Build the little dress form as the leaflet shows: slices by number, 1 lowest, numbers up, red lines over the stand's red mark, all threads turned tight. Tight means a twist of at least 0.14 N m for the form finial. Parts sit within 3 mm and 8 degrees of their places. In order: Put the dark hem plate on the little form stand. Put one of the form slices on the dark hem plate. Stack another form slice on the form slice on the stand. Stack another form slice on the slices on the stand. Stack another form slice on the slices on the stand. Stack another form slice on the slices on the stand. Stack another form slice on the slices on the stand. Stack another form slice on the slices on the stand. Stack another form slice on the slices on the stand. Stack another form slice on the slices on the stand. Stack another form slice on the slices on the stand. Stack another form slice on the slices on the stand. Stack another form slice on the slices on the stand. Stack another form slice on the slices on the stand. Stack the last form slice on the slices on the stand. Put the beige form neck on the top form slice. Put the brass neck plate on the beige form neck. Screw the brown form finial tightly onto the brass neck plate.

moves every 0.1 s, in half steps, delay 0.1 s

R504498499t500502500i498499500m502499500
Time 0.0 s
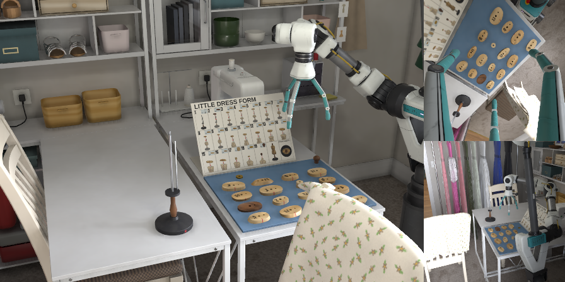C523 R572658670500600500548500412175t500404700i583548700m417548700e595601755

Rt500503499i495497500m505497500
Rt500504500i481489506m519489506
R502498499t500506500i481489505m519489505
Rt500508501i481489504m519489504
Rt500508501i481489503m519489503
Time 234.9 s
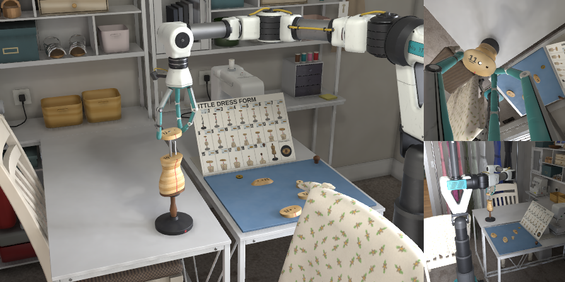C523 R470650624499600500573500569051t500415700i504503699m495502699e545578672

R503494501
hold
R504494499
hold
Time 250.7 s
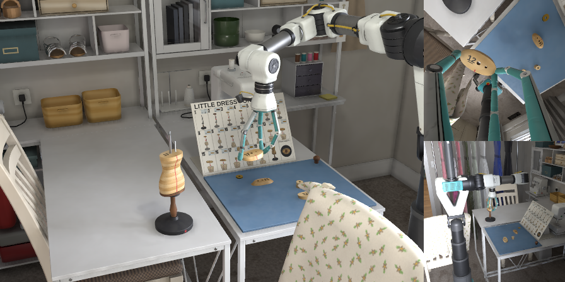C523 R534669630500600500580500560056t500408700i505504699m495503699e592577696

R383374471500494500500e421502456
R372390469502492499500e409500445
R361406466503492501500e400496431
R350428464501492502500
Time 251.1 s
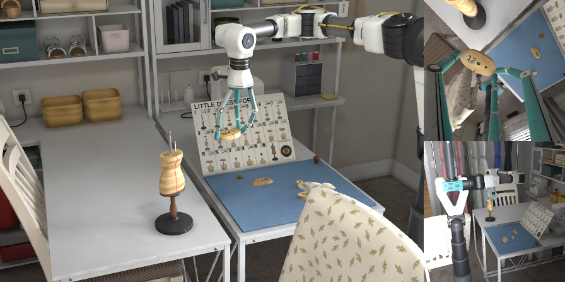C523 R514650626501600499578500563056t500408700i505504699m495503699e579578690

R345446463501494502500
R347468463501494502500
R359484467501494502500
R389496472
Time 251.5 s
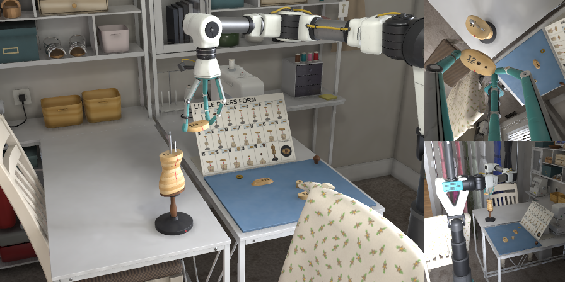C523 R492642621501600499576500566056t500408700i505504699m495503699e562578675

R420498480
R457500490
hold
hold
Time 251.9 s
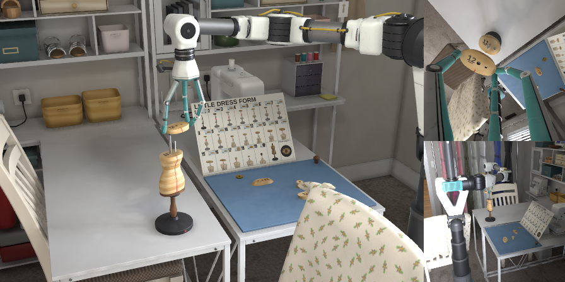C523 R476642617501600500574499567056t500408700i505504699m495503699e552578663

hold
hold
R503498498501500502500
hold
hold
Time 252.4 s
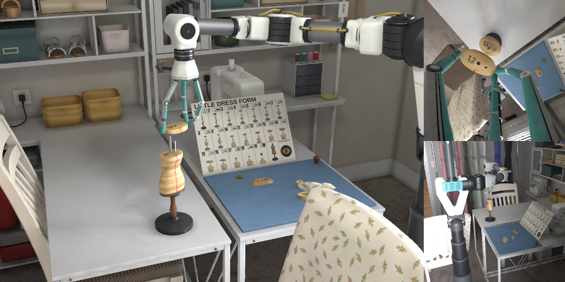C523 R475642617500600500574500567056t500408700i505504699m495503699e552578663

hold
hold
R493498512499498498500t500509502i490494496m509494496
R483500525496498498500t500510502i490493495m510494495
R474502541495498496500i489493495
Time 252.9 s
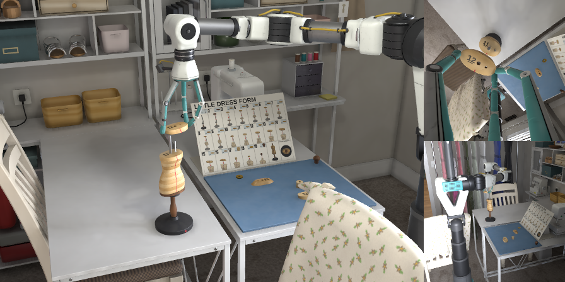C523 R475642618500600500574500567056t500408700i505504699m495503699e552578663

R470506546495498496500
R477512534
R488518518
R499518506
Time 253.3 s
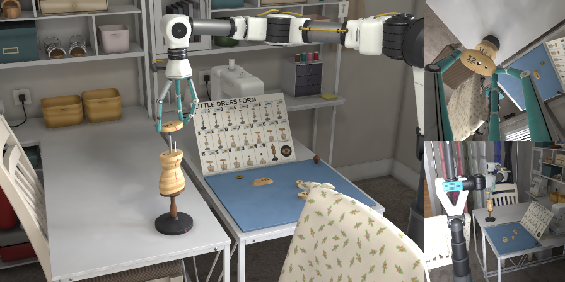C523 R470644624503600497573500568056t500409699i505504699m496503699e551578661

R503516501
R504514499
R503516498
R503516498
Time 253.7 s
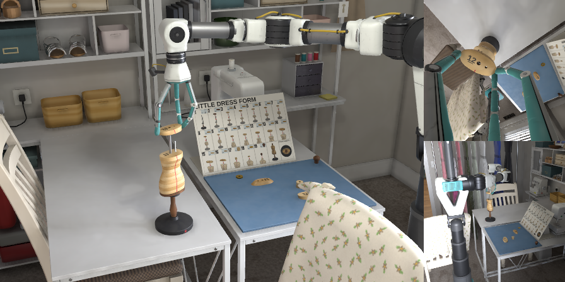C523 R470647625503600497573500568056t500409699i504504699m496503699e551580661

R503516498
hold
hold
hold
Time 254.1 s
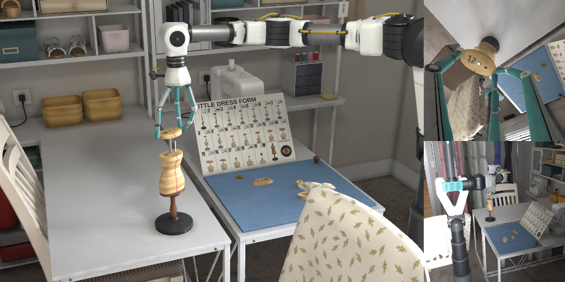C523 R470650625503600498573500568056t500409699i504504699m496503699e551581661

hold
R503512498
R503528498
R504538499
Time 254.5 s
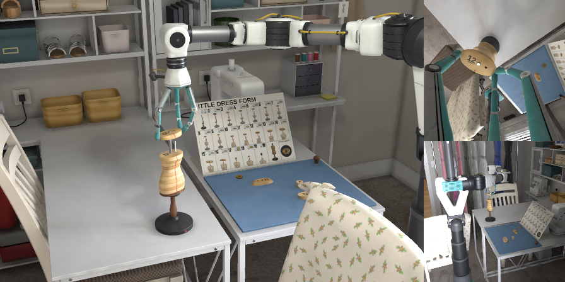C523 R470651625503600497573500568056t500409699i504504699m496503699e551581661

R504540499
R504546499
R504552499
R503548498
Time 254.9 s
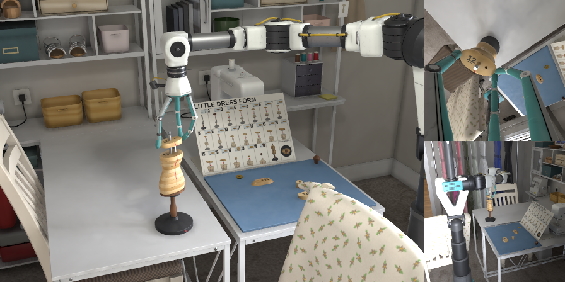C523 R470658625503600497573500568056t500409699i504504699m495503699e551584661

R502538499
R502520499t500509503
hold
hold
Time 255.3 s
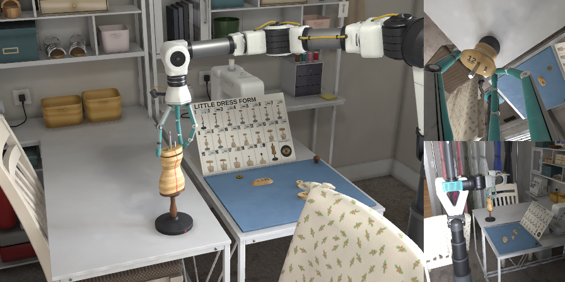C523 R470664625503600497573500568056t500408699i504504699m495503699e551586660

R504498499
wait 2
Rt500497500i504501501m497501501
Rt500497499
Rt500496499
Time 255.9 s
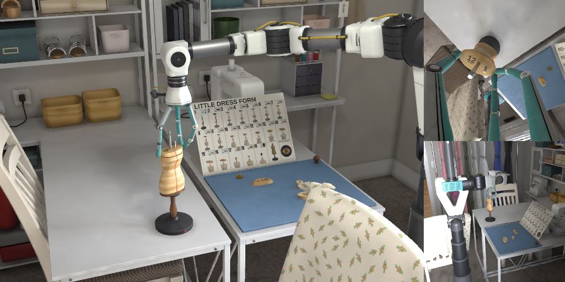C523 R470665625503600497573500568057t500407700i504504699m495503699e551587660

Rt500496499i501500500m499501500
hold
Rt500497500
Rt500497500
Rt500497499
hold
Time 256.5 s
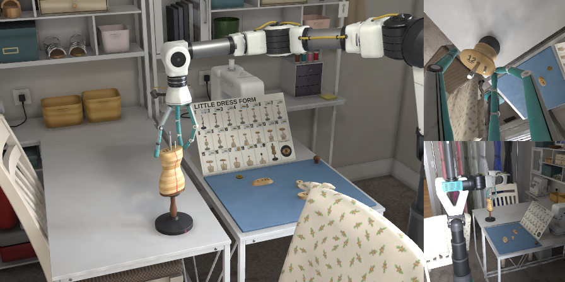C523 R470665625503600497573500568067t500399698i507505700m492505700e551587660

hold
R504480499
R506458501
R506426501
R506402498
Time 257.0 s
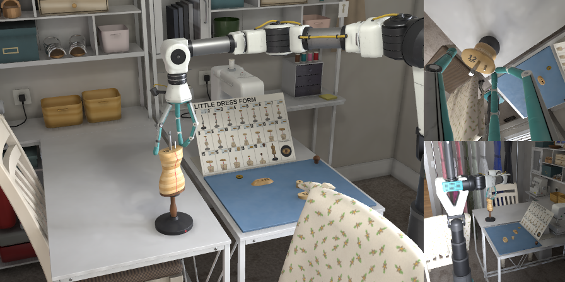C523 R470663625503600497573500568067t500398697i508505700m492505700e552586661

R509392499500502500500
R517394501500504500500
R543414510500508500500e523466535
R574436521500512500500
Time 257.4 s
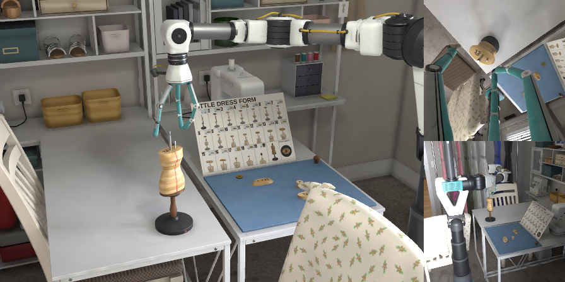C523 R471648626502600497574500567067t500398697i508504700m492505700e552580662

R613460534500514500500
R643480543502514499500
R659502550502516499500
R661524553502516499500
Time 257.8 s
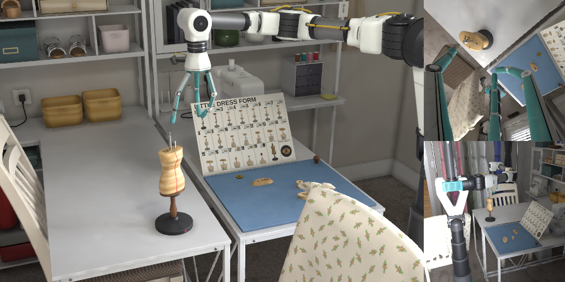C523 R485640630501600497578501562067t500398697i508504700m492505700e562577675

R657548555499516498500
R650566555499516498500
R641584556499516498500
R633596554501516497500
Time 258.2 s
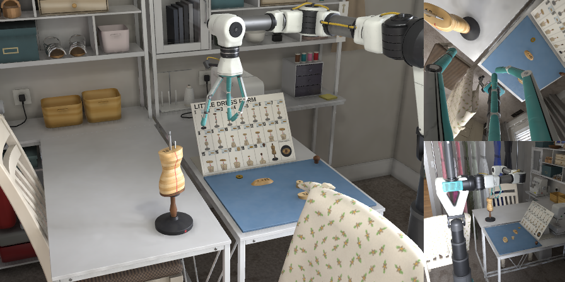C523 R512648640500600498584501554067t500398697i508504700m492505700e582577691

R626604554501516497500
R623608554500516500500
R622610556500516500500e603476533
R622610556500516500500
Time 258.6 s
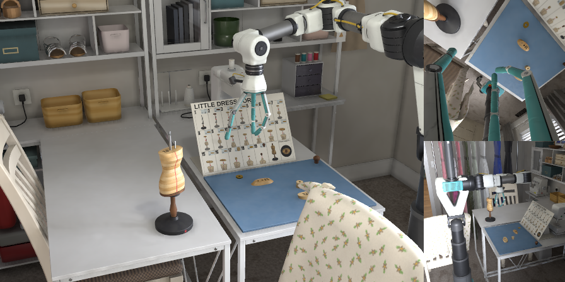C523 R529662648501600499588500547067t500398697i508504700m492505700e601573700

R621610555500516500500
R622610552500516500500
R626610547500516500500
R628606543500516500500
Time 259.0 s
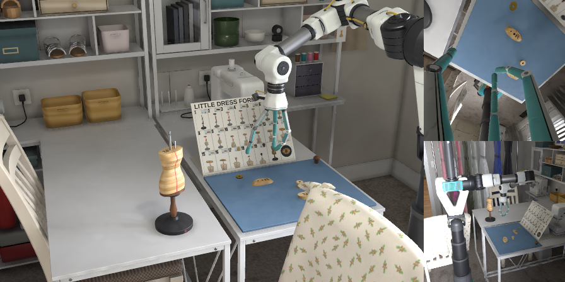C523 R551683659500600499592500538067t500398697i508504700m492505700e615569704

R634604534500516500500e543482503
R639600527500516500500e535486503
R643596514501516502500e522496500
R644592504503516501500e508500502
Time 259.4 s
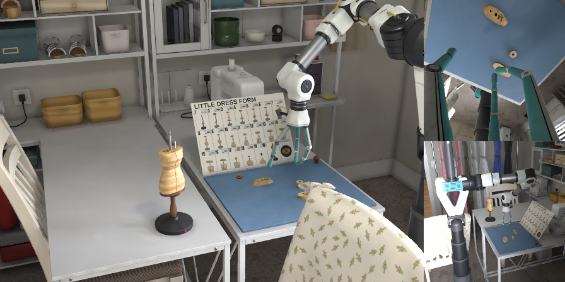C523 R569698664500600499595500531067t500398697i508504700m492505700e622566704

R631592496502516499500e488518500
R610590493500514500500e468526499
R577580493500512500500e456532498
R546562497500508500500e449528495
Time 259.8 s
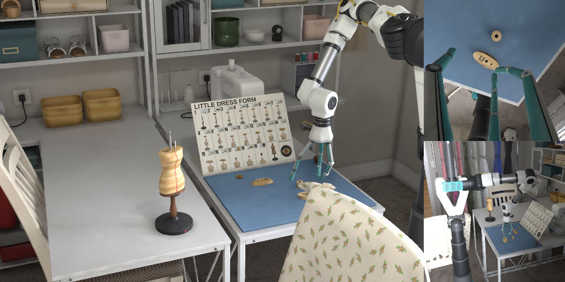C523 R592715665499600500598501522067t500398697i508504700m492505700e622567704

R521538496
hold
hold
hold
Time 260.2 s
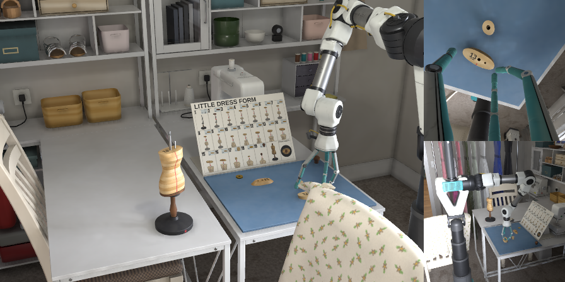C523 R596722665499600500598501519067t500398697i508504700m492505700e616571704

hold
hold
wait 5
R501512497
R502524496502502499500e457516490
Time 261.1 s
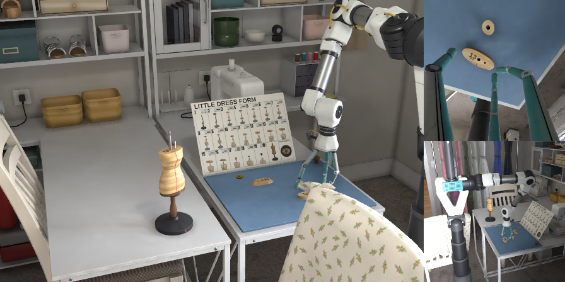C523 R596722665500600500598500519067t500398697i508504700m492505700e616571704

R502536496
R502540496
R501536497
R502526496500498500500
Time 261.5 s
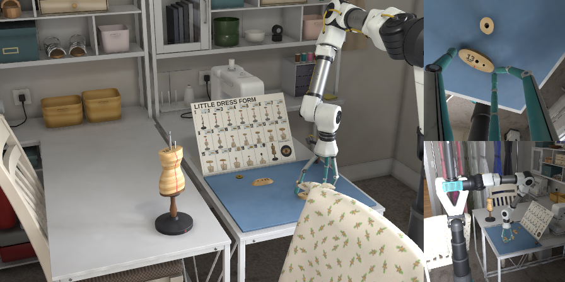C523 R596728665500600500598500518067t500398697i508504700m492505700e609574702

R503516498
hold
R503502498500500500500
hold
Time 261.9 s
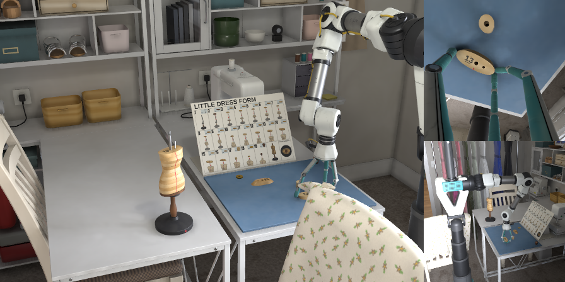C523 R596730664500600500598500519067t500398697i507504699m492504699e605577701

hold
Rt500511502i496498500m504498500
hold
Rt500503502i499500500m501500500
Rt500506503i494497497m506496497
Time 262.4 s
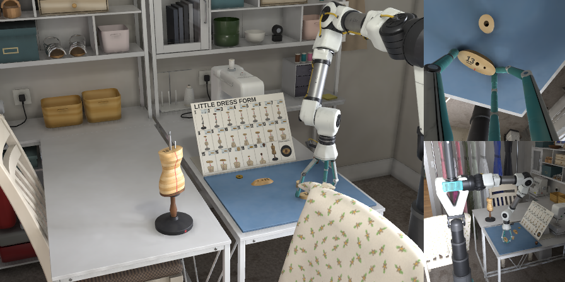C523 R596730664500600500598500519064t500402698i508504700m493504700e605577701

Rt500511504i489494495m510494495
Ri490494496m509494496
Ri493493497m507494497
hold
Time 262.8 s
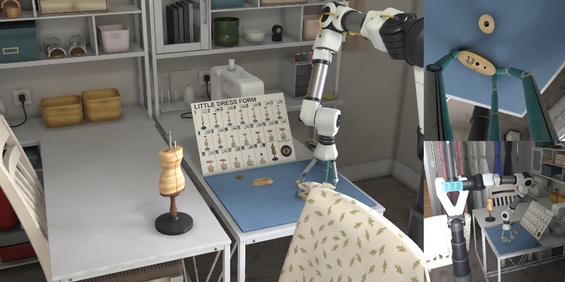C523 R596730665500600500598500519061t500403699i505505699m495504699e605577701

hold
R503482498
R501464497
R491436497500496500500e544454509
R475416495500492500500
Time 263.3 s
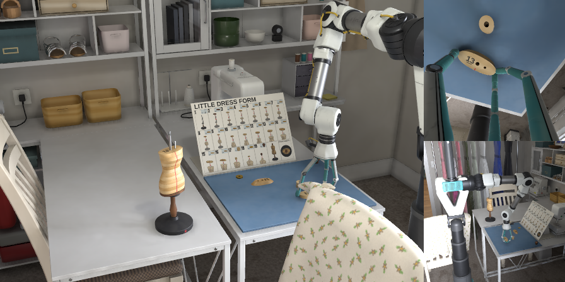C523 R596729665500600500598500519061t500403699i505505699m495504699e607575702

R441404493500488500500
R405400490500486500500
R379398486500484500500t500509503i494492497m505494498
R365398480500484500500
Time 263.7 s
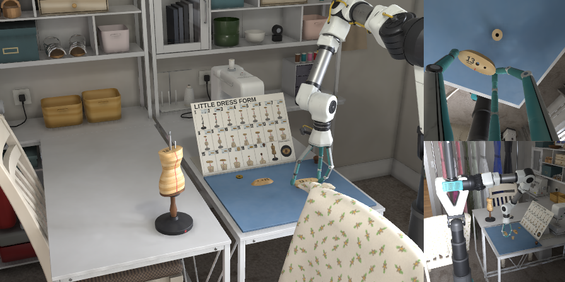C523 R588715664500600500597500524061t500403699i505505699m495504699e615567703

R366394473500484500500
R368392466500484500500e493506500
R375388457500484500500e482516498
R377384451500484500500e472522497
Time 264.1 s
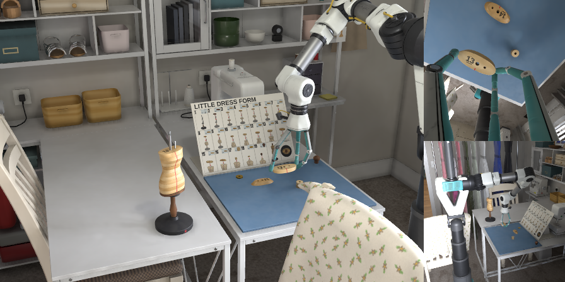C523 R567699661500600501595500532061t500403699i505504699m495504699e615565703

R383382445500484500500e461524495
R385382441500484500500e445530488
R389382439500482500500
R389380439500484500500
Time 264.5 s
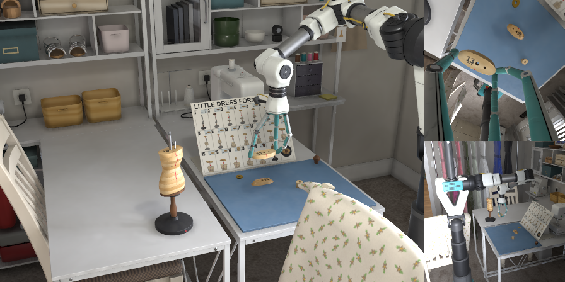C523 R547680653500600500591500541061t500403699i505504699m495504699e610569702

R389380436500484500500
R389380436500484500500
R384388435500484500500t500509503i495492498m504495498
R378396434501482502500
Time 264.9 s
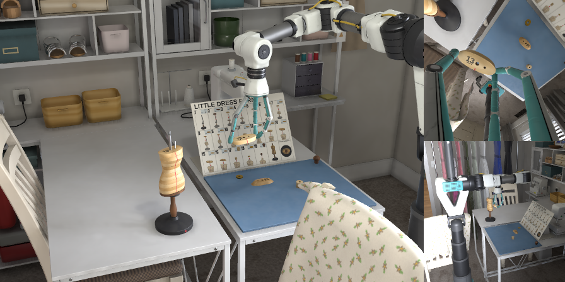C523 R529662643501600500587499549061t500403699i505504699m495504699e596574698

R371410434501482502500e379526431
R363424432501482502500e374518417
R354442433501484502500
R350458435501484502500
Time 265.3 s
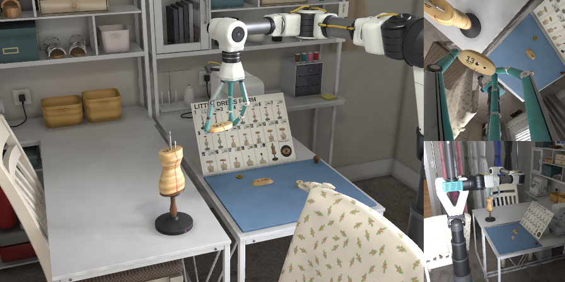C523 R511648635501600500583499556061t500403699i506504700m495504699e577579688

R355476439501484502500
R370488446501486502500
R398496457501488502500
R428500470
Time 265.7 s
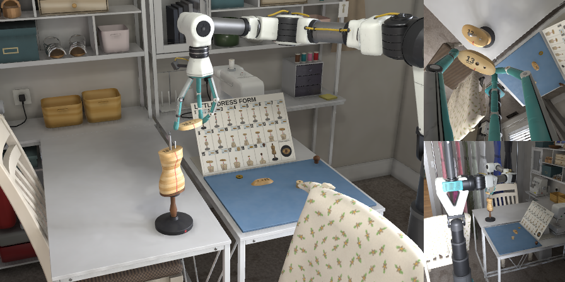C523 R484642623502600500577499564061t500403699i506504700m495504699e558581670

R459500484
R484498494501498504500
hold
R502496499
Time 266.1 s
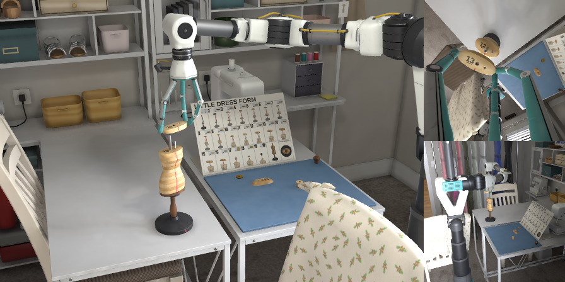C523 R474642620501600500575499567061t500403699i506504700m495504699e552581662

hold
hold
R503498498
hold
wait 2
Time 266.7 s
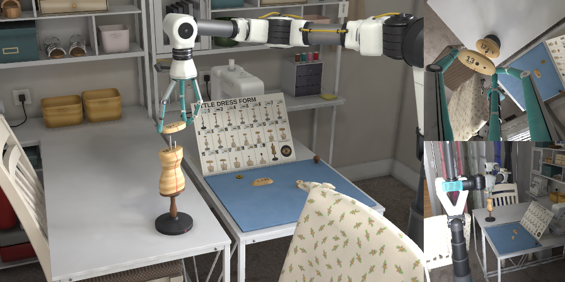C523 R474642620500600500574500567061t500403699i506504700m495504699e552581662

R504496499
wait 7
R495498510t500510503i494491496m505494498
R486502523t500511503i493490495m506493497
R480506532500502500500
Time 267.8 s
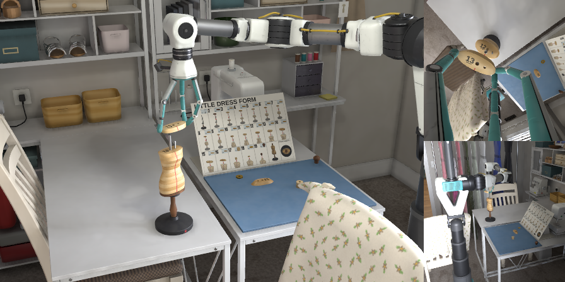C523 R473642621500600500574500567061t500402699i505504700m494504699e552581662

R480512532
R488516522
R495518510i494491496
R501516502
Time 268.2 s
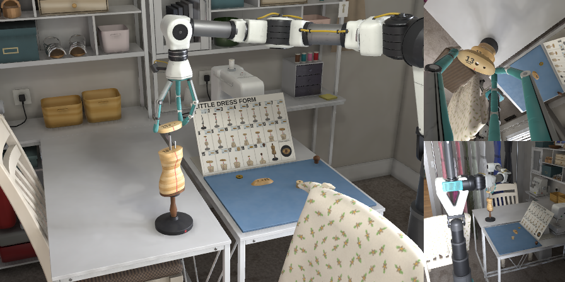C523 R470644625501600500575500566061t500402698i505503699m494503699e552581662

R502514499
R503514498
R503514498
R503514498
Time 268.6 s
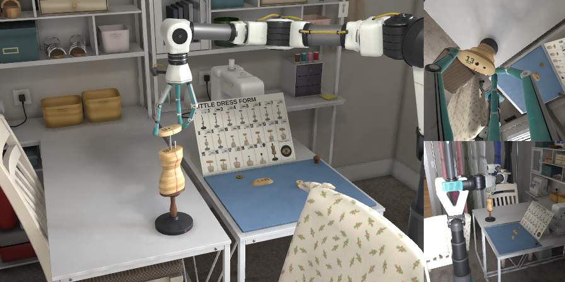C523 R470647626500600500575500566061t500402698i505503699m495503699e552582662

R503512498
R503508498
hold
hold
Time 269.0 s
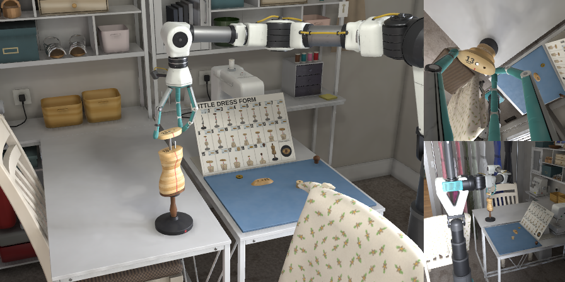C523 R470650626500600500575500566061t500402698i505503699m495503699e552583662

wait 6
R504496499
R504494499
hold
hold
hold
hold
R503494498
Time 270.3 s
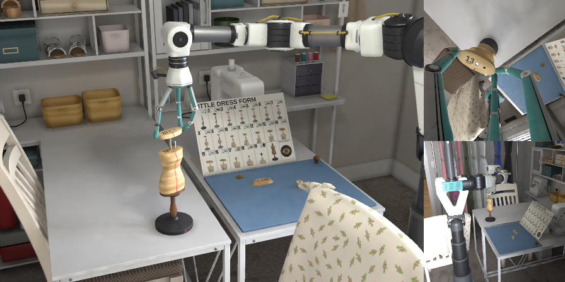C523 R470650626500600500575500566061t500402698i505503699m495503699e552583662

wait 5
R503498498
R503500498
R503502498
R504504499
